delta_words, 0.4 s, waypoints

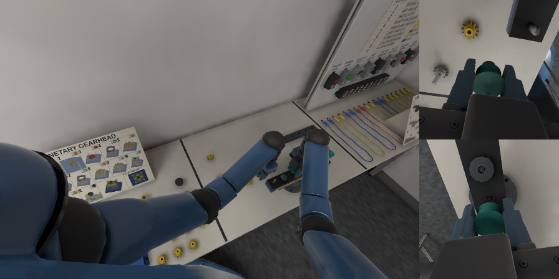R 379 749 416, 0 100 -1, -41 1 91, 36. L 218 736 397, 0 100 0, 40 0 -92, 36. Base. Camera 908, 0 78 62, 100 0 0

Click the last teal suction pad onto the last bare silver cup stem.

R near 1 open 15 L right 0 close 11 B500500500
